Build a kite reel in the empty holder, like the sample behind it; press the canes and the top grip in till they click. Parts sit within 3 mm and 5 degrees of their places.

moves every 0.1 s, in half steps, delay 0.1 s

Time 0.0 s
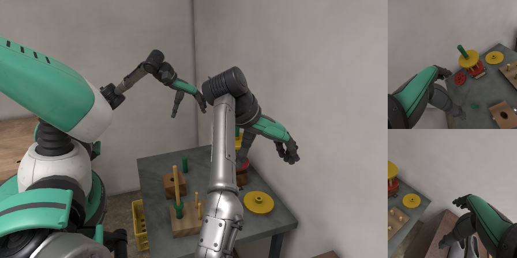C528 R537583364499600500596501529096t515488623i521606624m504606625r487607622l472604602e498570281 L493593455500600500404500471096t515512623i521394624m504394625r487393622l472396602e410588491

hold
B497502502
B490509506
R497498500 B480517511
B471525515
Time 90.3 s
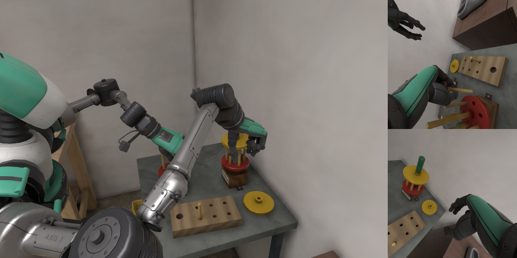C528 R531594386501600500584500554041t515519625i523574626m506575625r490540566l479539559e473572301 L480621418515594531409501541000t515464624i516442626m507456571r490460563l479460557e410581486

L468496528502492501500
L484500512
hold
hold
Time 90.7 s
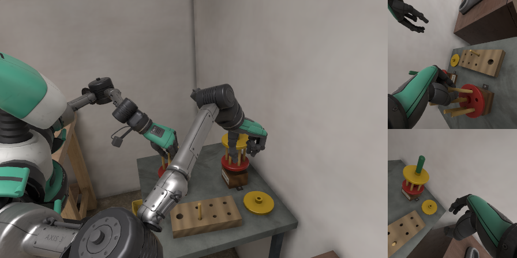C528 R531594386501600500584500554041t515519625i523574626m506575625r490540566l479539559e473572301 L474621423513594532407500537000t515464624i516442626m507456571r490460563l479460557e403581491

L500500500
hold
L504504501
L511508502
L516512503
L512510505
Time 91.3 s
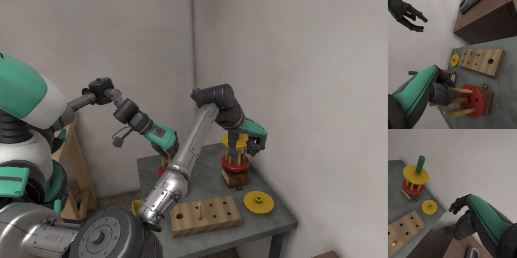C528 R531594386501600500584500554041t515519625i523574626m506575625r490540566l479539559e473572301 L475621423513594532407500537000t515464624i516442626m507456571r490460563l479460557e403581491

L506510505
L505508504
L503508503
L502506501
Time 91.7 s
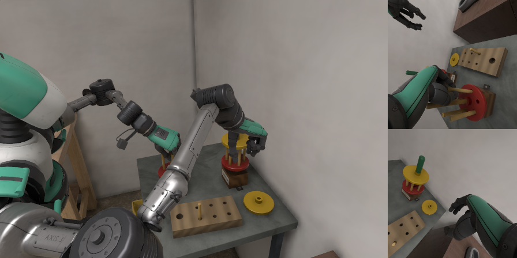C528 R531594386501600500584500554041t515519625i523574626m506575625r490540566l479539559e473572301 L477624424513594532407500537000t515463624i516442626m507456571r490460563l479460557e404582491

L497508500498498496500
L490508496492498491500
L487508497492500491500
L490504499495500493500
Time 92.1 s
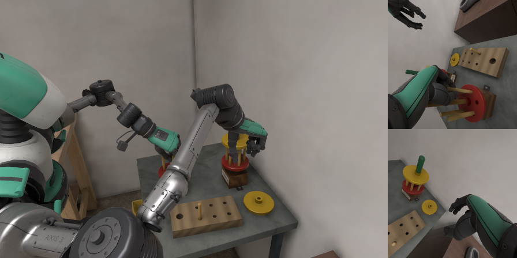C528 R531594386501600500584500554041t515519625i523574626m506575625r490540566l479539559e473572301 L477625424515594530407503536000t515463624i516442626m507456571r490460563l479460557e403584492

hold
L500502500
hold
L500502500t500498500i501503499
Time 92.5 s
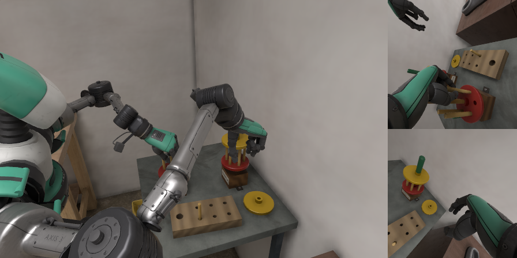C528 R531594386501600500584500554041t515519625i523574626m506575625r490540566l479539559e473572301 L476625424518594528407507536000t515463624i516442626m507456570r490460563l479460557e401585493

L498506499
L500510497i500502499
L500512497t500498499
L501514498
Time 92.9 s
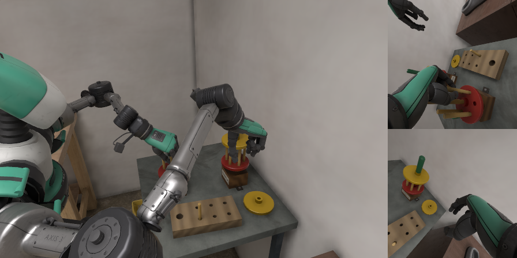C528 R531594386501600500584500554041t515519625i523574626m506575625r490540566l479539559e473572301 L476626423518594528407507536000t515464625i516442626m507456570r490460563l479460557e401585493

L501516498i500501500
L503518500t501498500m500501502r500500501l500501501
L503520500
L503516500
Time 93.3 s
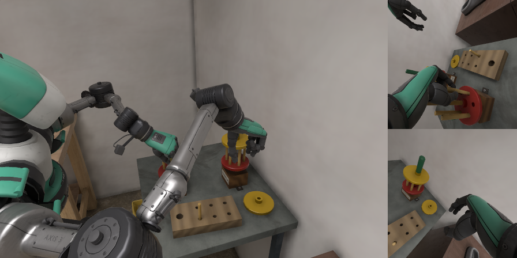C528 R531594386501600500584500554041t515519625i523574626m506575625r490540566l479539559e473572301 L476627423518594528407507536001t514465625i516442626m507456569r490460564l479461557e402586493

hold
hold
hold
L499514504
L499514507m500500503
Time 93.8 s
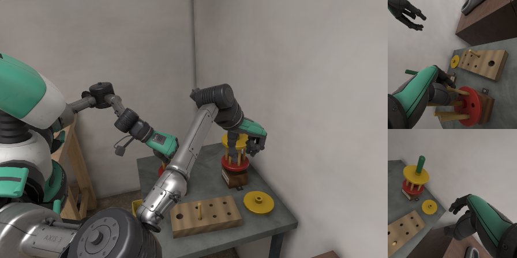C528 R531594386501600500584500554041t515519625i523574626m506575625r490540566l479539559e473572301 L477628423519594528407508536001t514466625i516443625m507456569r490460564l479461558e402586493

L496508507t501498499i500499500m500500504
L496502505t501499499i500498500m500501504r500500502l500500501
L497496503t500505500i499493500m499501504l500500502
L497488503t500506500m499501504e497486500
